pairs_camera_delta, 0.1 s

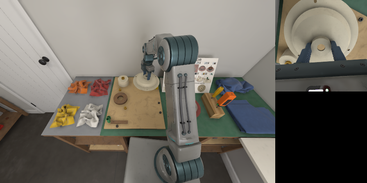R 71 -120 795, 0 64 77, 46 68 -56, 47. Base. Camera 716, 0 -64 -77

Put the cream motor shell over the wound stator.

position x=+20 y=+11 z=-31 rotation rx=+0.0 ry=-0.6 rz=-0.8 grip=-10 | base forward=+0 left=+0 turn_left=+0.0
